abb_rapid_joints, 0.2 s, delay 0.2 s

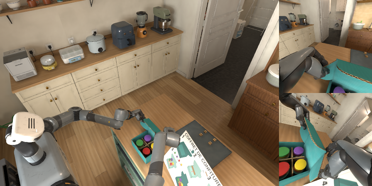R joints 74 62 -75 88 100 -39 -3, 692 -146 196, 1 15 -99, 75 66 11, 56, tips 16 11 124, 27 83 124, 6 83 124, -16 83 121. L joints 46 41 -53 104 18 -72 116, 677 69 189, 34 -46 -82, -80 -60 1, 0, tips 17 -38 123, 24 -52 125, 6 -52 123, -13 -51 120. Torso joints 730. Base. Camera 212 -570 1162, 43 61 -66, 79 -61 -5
T_ROB_R: MoveAbsJ [74.2,61.6,-74.6,87.6,100.0,-39.2,-3.2], vmax, fine, tool0;
T_ROB_R: g_MoveTo 55.6;
T_ROB_R: Set_thumb [16.3,10.6,123.6];
T_ROB_R: Set_index [26.8,82.5,124.4];
T_ROB_R: Set_middle [5.6,82.9,124.5];
T_ROB_R: Set_ring [-15.8,82.6,120.5];
T_ROB_L: MoveAbsJ [46.1,41.5,-53.0,103.6,18.0,-72.2,115.5], vmax, fine, tool0;
T_ROB_L: g_MoveTo 0.0;
T_ROB_L: Set_thumb [16.7,-38.0,123.2];
T_ROB_L: Set_index [23.9,-51.7,124.9];
T_ROB_L: Set_middle [5.6,-52.4,123.0];
T_ROB_L: Set_ring [-13.0,-51.5,120.3];
Set_torso [729.6];
Set_base [0.0,0.0,0.0];

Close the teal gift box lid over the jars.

T_ROB_R: MoveAbsJ [74.5,63.0,-76.1,92.8,96.1,-37.2,2.5], vmax, fine, tool0;
T_ROB_R: g_MoveTo 56.0;
T_ROB_R: Set_thumb [16.8,9.9,123.5];
T_ROB_R: Set_index [26.9,82.1,124.4];
T_ROB_R: Set_middle [5.6,82.6,124.4];
T_ROB_R: Set_ring [-16.0,82.5,120.6];
T_ROB_L: MoveAbsJ [47.5,35.7,-55.7,102.9,11.5,-85.5,127.6], vmax, fine, tool0;
T_ROB_L: Set_thumb [17.7,-43.4,121.2];
T_ROB_L: Set_index [23.9,-48.2,123.9];
T_ROB_L: Set_middle [5.6,-50.9,122.5];
T_ROB_L: Set_ring [-13.0,-50.0,119.8];
